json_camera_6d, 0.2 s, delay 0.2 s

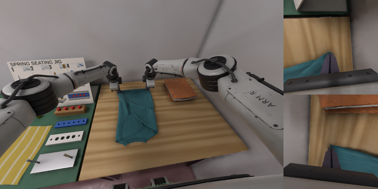R 42 -45 748, -6 43 90, 12 90 -42, 3. L -175 -27 726, -3 42 91, -12 -90 41, 4. Base. Head -7 46. Camera 1283, 0 -70 -72
{"right": {"position": [0.042, -0.045, 0.748], "rotation": [0.991, -0.086, 0.107, 0.123, 0.900, -0.418], "gripper": 0.003}, "left": {"position": [-0.175, -0.027, 0.726], "rotation": [-0.992, 0.097, -0.075, -0.120, -0.902, 0.414], "gripper": 0.004}, "base": [0.000, 0.000, 0.000], "head": [-0.121, 0.800]}

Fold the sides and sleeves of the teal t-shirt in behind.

{"right": {"position": [0.042, -0.048, 0.749], "rotation": [0.990, -0.086, 0.108, 0.124, 0.897, -0.424], "gripper": 0.018}, "left": {"position": [-0.175, -0.030, 0.726], "rotation": [-0.992, 0.097, -0.075, -0.120, -0.903, 0.414], "gripper": 0.010}, "base": [0.000, 0.000, 0.000], "head": [-0.120, 0.800]}
